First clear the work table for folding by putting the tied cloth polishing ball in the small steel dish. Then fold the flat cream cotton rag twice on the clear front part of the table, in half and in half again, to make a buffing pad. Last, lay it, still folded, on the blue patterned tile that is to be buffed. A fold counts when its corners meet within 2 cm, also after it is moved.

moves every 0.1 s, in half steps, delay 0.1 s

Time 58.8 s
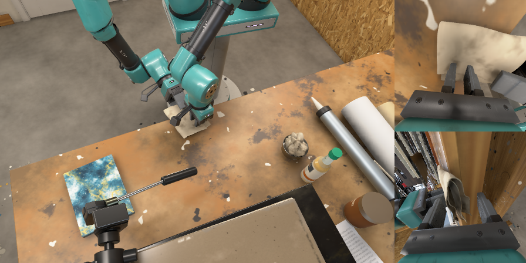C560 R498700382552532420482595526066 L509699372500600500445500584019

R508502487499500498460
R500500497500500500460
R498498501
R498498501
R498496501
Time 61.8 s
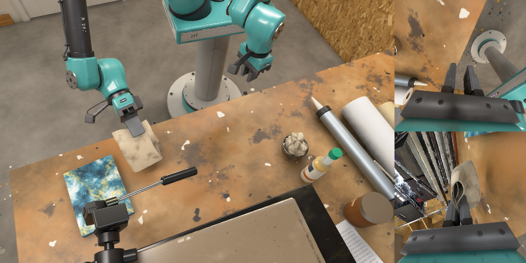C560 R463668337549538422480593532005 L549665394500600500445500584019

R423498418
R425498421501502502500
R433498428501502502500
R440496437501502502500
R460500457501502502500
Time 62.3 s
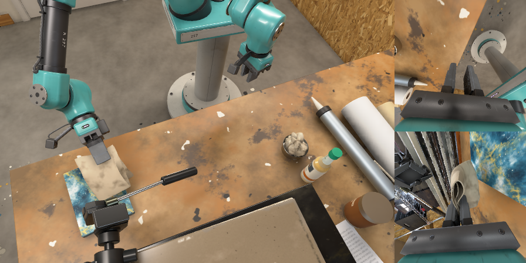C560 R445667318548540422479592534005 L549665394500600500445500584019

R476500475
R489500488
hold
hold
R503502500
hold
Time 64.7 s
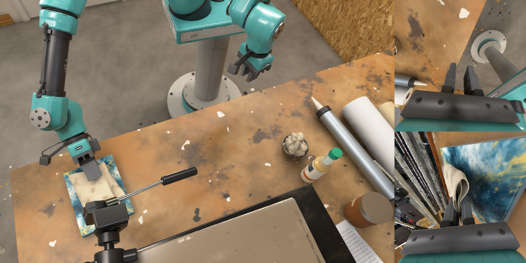C560 R436687315544552427473585545014 L549665394500600500445500584019

R507486492
R505486494502502499518
R505486494
R504488495501500502500
R497496502505500504500
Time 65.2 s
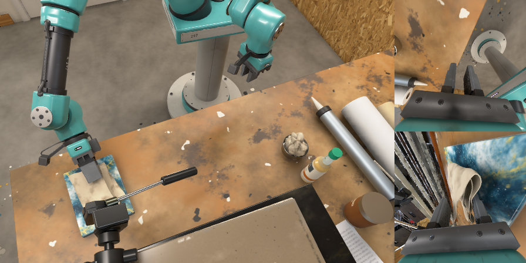C560 R438683313543553427473585546045 L549665394500600500445500584019

R491502514512500506500
R485504526518500511500
R481500534524500515500
R476484541524500515500
R474468542520500513500
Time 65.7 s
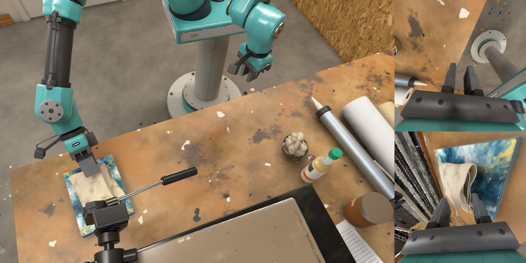C560 R433682321537569438465572559045 L549665394500600500445500584019

R476446541518500511500
R478434537516500508500
R480430533513500508500
R483442528510500507500
R490456520506500505500
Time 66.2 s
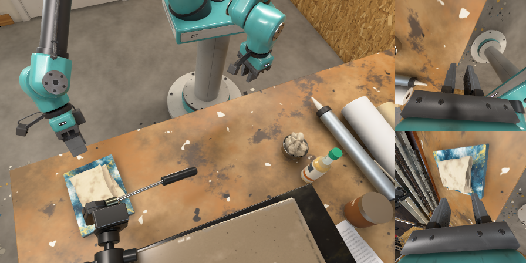C560 R428667330532579447460562568045 L549665394500600500445500584019

R491476512504500502500
R496490505
hold
hold
R507504492501500502497
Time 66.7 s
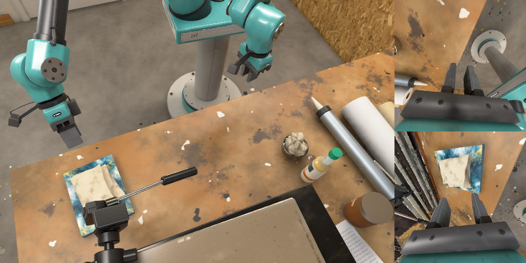C560 R426663332530581449459559569045 L549665394500600500445500584019

R516512481501500502487
R528522464503502500500
R538530451503502500486
R547538439501502502500
R551540434501504502486
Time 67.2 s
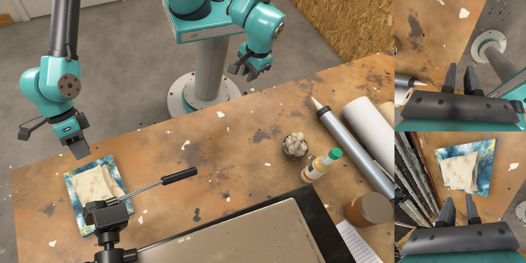C560 R435669321529582451459557571020 L549665394500600500445500584019

R548540434501504502500
R545538433504504502495
R541538431505502504500
R535532433506500505495
R528532444508500504500
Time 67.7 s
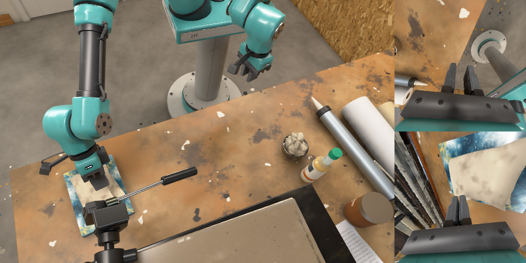C560 R445678305526585453459553574000 L549665394500600500445500584019

R525532454505500504500
R520536473
R516538491
R511536502
R510536503
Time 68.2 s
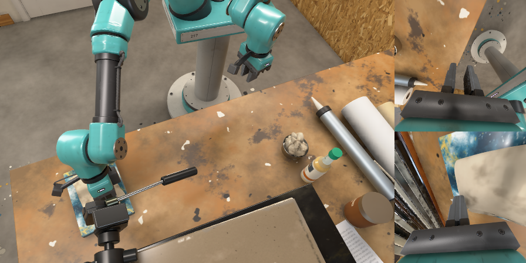C560 R451689297524587456458550576000 L549665394500600500445500584019

R506528501
R503524500
R501520502
hold
hold
hold
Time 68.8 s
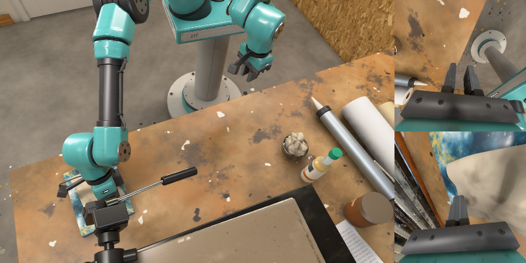C560 R452691297524586455458551575000 L549665394500600500445500584019

R501510502
R501500502
R499482498
R494464495
R480458490
R466466485
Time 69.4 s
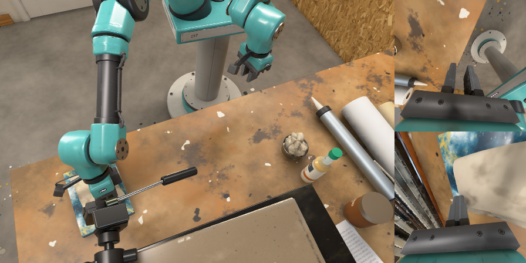C560 R450685296524587456458550576000 L549665394500600500445500584019

R466478485
R479490488
R491496494
R496498498
hold
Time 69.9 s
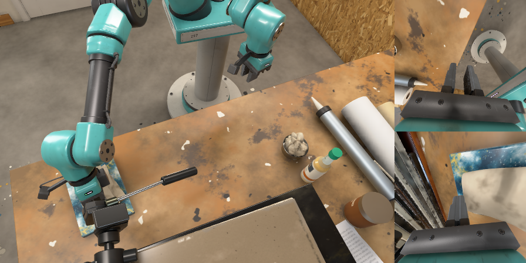C560 R445682293524587456458550576000 L549665394500600500445500584019

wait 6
R504508499
R512516499
R522528499
R524536499
R517538500
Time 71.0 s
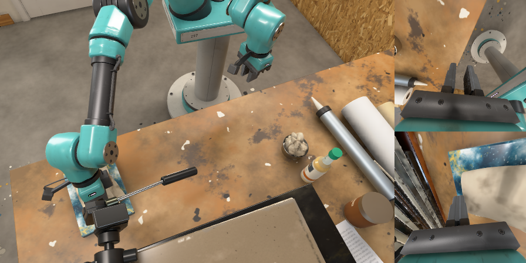C560 R447685293524586456458550576000 L549665394500600500445500584019

R507532500
R503526500
R503522500
R503520500
hold
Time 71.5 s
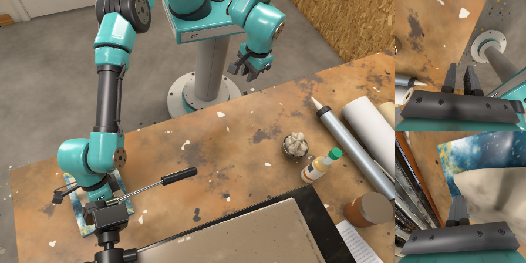C560 R450692293524586455458551575000 L549665394500600500445500584019

hold
hold
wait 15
R502508503
R501494504
R499470508
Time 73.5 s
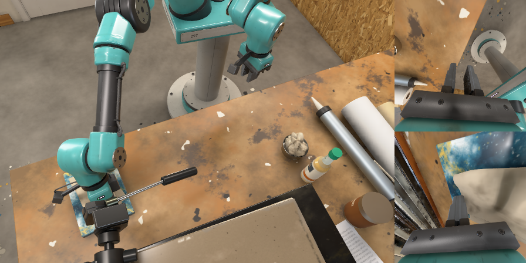C560 R450691293524586456458550576000 L549665394500600500445500584019

R492448513500500500512
R487448520
R485466526499500498523
R483474533
R478476537498500497518
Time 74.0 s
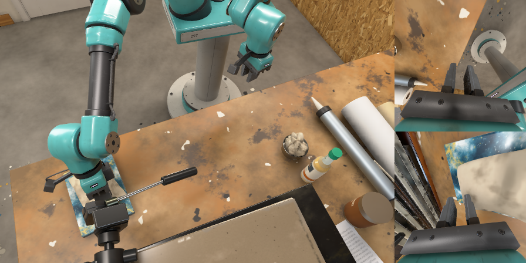C560 R446680299524586455459551575025 L549665394500600500445500584019

R476476538496500498500
R476476538496500498518
R477476540
R477478540499500498516
R478478537496500498500
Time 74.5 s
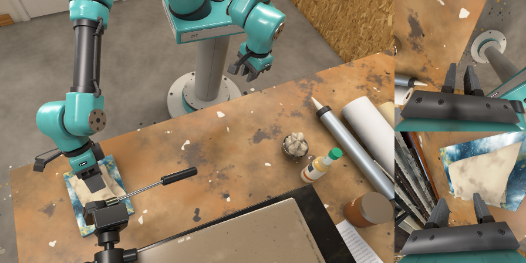C560 R441675309526584453459554574056 L549665394500600500445500584019

R481482532496500498505
R487488522
R492492513
R496496505
hold
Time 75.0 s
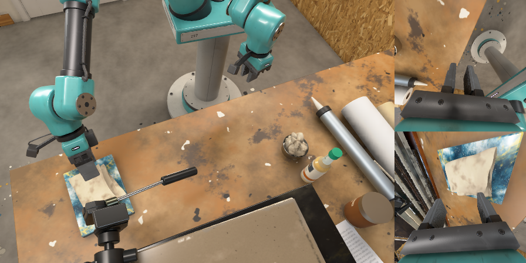C560 R437671315527583451460556572065 L549665394500600500445500584019

hold
R494498509500500500504 L500498500500500500505
R488494521499500498515 L501498502500500500517
R478488537 L501496504
R470486550497500500516 L500494507500500500518
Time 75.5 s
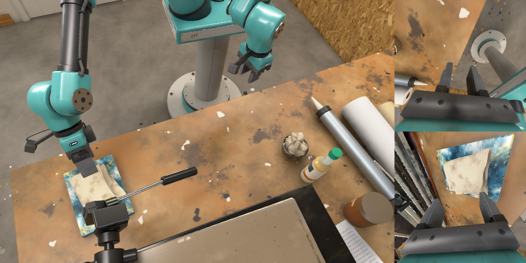C560 R434670320527582450460557572080 L549664395500600500445500584036

R466482558 L500492510
R468484557499500498505 L503492510500500500519
R475486544499500498500 L503490510
R485492526499500498500 L502490509500500500520
R492496513 L502492509
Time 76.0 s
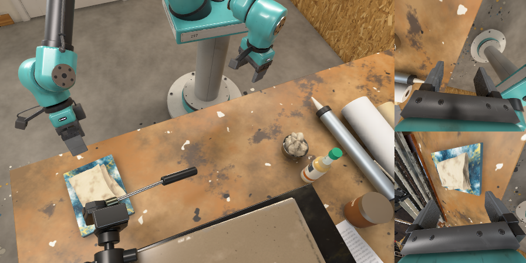C560 R427666332528581448461559571094 L549662397500600500445500584073

L502492509500500500517
L502492509
L502492509500500500507
L502496506
L501498504
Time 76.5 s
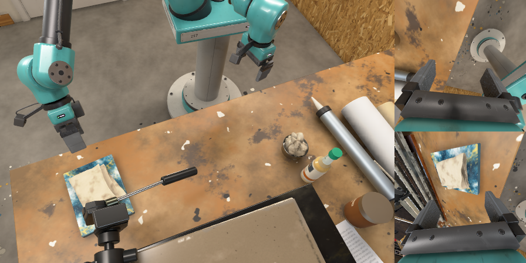C560 R427666333528581448461559571094 L550660399500600500445500584094

hold
hold
hold
hold
hold
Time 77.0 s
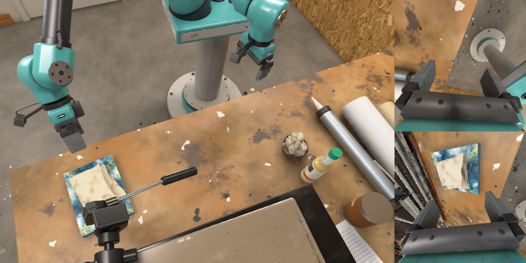C560 R427666333528581449461559571094 L550660400500600500445500584094

hold
hold
hold
hold
hold
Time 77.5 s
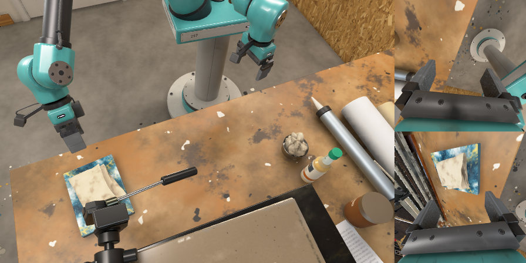C560 R427666333528581449461559571094 L550660400500600500445500584094

done
